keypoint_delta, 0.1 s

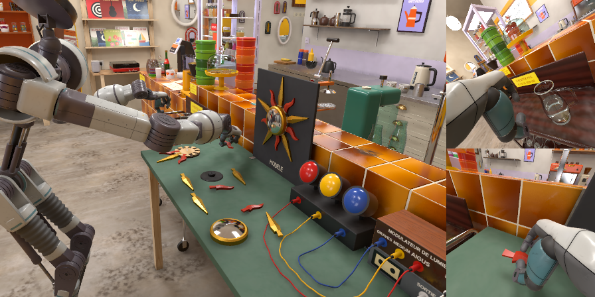R 43 657 1683, -18 90 40, 83 -7 55, 9, tips 25 36 133, 26 77 136, 9 54 80. L -348 559 1991, 19 93 31, -42 36 -83, 18, tips 24 -31 133, 25 -85 135, 9 -54 93. Base. Camera 707, 1 38 93, 100 -2 0

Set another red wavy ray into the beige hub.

R460498488492499493473501488t500506498i501493497m500502499 L500500500498502497502499504t500500500i500500500m500500499 B500500500
